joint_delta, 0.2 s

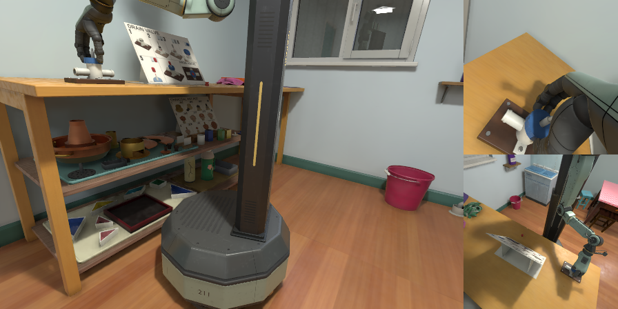R joints -33 -7 108 -30 -79 56, 481 154 886, 1 1 -100, 92 -38 0, 45, tips 7 24 147, 33 85 150, 9 91 150, -14 52 67. Torso joints 782. Base. Camera -213 868 836, 22 -92 -31, -97 -25 5

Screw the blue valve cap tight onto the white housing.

R496509493485465539485t521525495i496490498m498484496r500500500 B500500500
